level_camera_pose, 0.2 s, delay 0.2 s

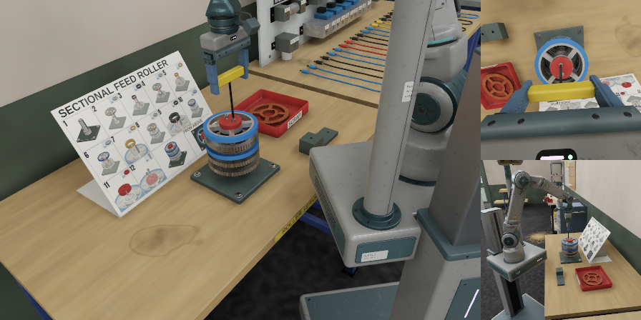R -53 394 851, 0 100 0, -67 0 -74, 89. Base. Camera 682, -4 59 80, 100 7 0
R487599463500600500433500426089 B500500500

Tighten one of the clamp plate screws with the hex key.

R487601462500600500432500427079
